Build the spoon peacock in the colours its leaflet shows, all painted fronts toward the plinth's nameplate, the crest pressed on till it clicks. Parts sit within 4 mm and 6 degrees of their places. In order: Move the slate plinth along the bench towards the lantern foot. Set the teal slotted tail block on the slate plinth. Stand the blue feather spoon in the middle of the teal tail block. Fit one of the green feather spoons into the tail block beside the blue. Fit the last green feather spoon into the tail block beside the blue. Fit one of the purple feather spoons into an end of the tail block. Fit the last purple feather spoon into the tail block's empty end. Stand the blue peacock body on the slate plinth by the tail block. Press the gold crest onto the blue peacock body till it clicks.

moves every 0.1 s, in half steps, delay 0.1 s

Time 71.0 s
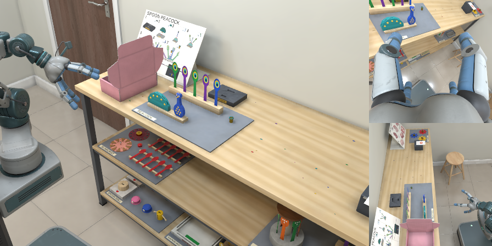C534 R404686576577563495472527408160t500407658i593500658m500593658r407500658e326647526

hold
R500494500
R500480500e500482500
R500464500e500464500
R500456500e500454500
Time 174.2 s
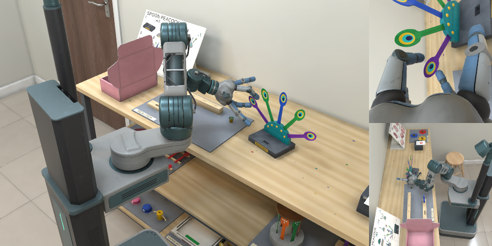C534 R565717605593537501467583545046t500467657i613500647m500532657r387500647e488637581

Rr493500494
Rr496500496
Ri502500498
R494498500
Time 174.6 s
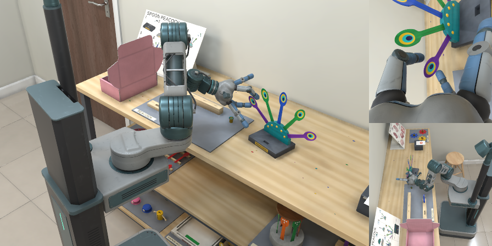C534 R565717605593537501467583545046t500467657i623500639m500533657r377500639e488637581

R469486498
R439472500501500501500t500503500m500497500e464478474
R422456501506498503500t500505498i499500500m500491497r501500500e460468452
R419444501507494504500t500503500i500500499m500497500r500500499e468462432
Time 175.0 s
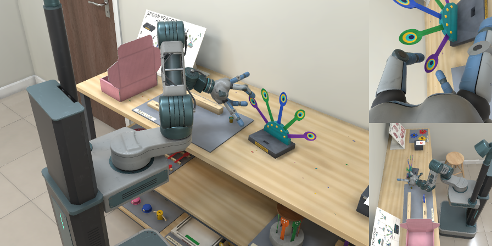C534 R558714605593537501466583545045t500468657i624500638m500532657r376500638e484635578

R419438501510492507500t500506498i498500501m500489496r502500501e479458417
R418438502514492508500t500500501i501500499m500502501r499500499e488466417
R414448504516490509500t500504499i500500501m500493498r500500501e492474424
R408462504517488511500t500497501m500506502
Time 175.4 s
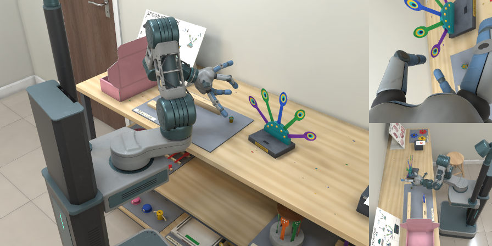C534 R541702606591541510460577550031t500473656i623500639m500524655r377500639e479627562

R401474506520488511500t500498501i501500500r499500500
R398484506520488511500m500506502
R398488506520488511500
R398490506519488512500
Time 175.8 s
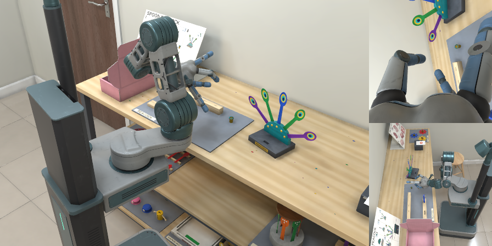C534 R520696607586545524450566556038t500471657i624500638m500529657r376500638e477623551

R400502507519488512500
R403518507517488511500
R412532505516490509500
R425540503514490508500
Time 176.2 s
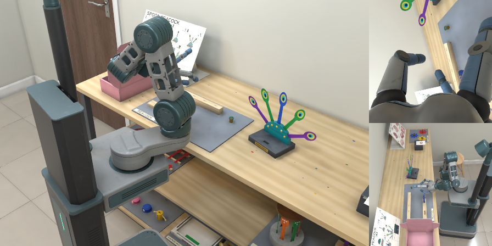C534 R499696609579547538440554559039t500471657i624500638m500529657r376500638e472623549

R445538503510492507500
R465528502506496505500
R482514502503498503500
hold
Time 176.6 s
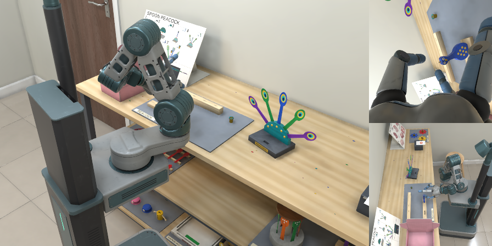C534 R487704610575547546434546560040t500471657i624500638m500529657r376500638e464626551

hold
hold
R509526508
R515550517
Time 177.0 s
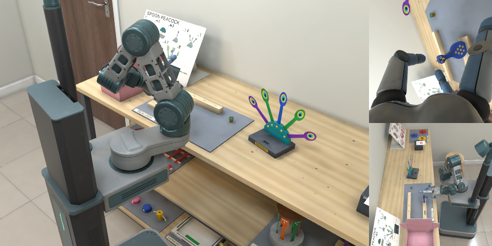C534 R486704610575547547434546560040t500471657i624500638m500529657r376500638e463626551

R515554517
R510542512
R507524507
hold
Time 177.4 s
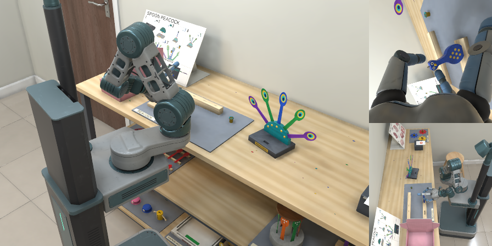C534 R489714613575546547434546560040t500471657i624500638m500529657r376500638e457630555

hold
hold
hold
Rt500505500m500494500
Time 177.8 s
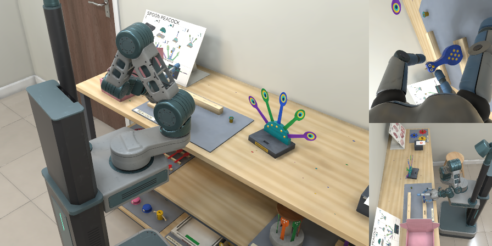C534 R489715613575547547434546560040t500471657i624500638m500529657r376500638e457631555

Rt500511500m500488500
Rt500512500m500488500
Rt500504500m500496500
Rt500503498i498500501m500495497r502500501
